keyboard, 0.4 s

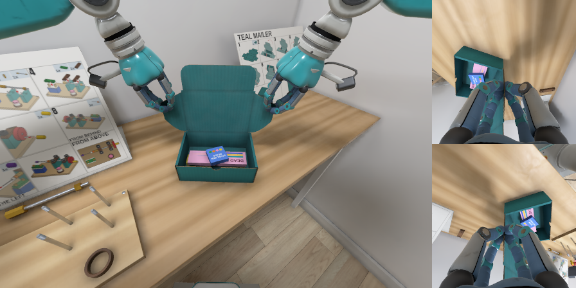R 135 189 331, -27 95 16, -90 -19 -39, 0, tips 0 -6 123, 8 0 123, 0 8 123, -7 0 123. L -123 192 342, 27 95 14, -88 18 44, 1, tips 0 7 123, 7 0 123, 0 -8 123, -7 0 123. Base. Head 1 43. Camera 1169, 0 69 73, 100 0 0

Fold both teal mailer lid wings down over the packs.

R> a16 s19 k4 e30 j5 x1 L> d15 s18 k4 q30 l4 x1
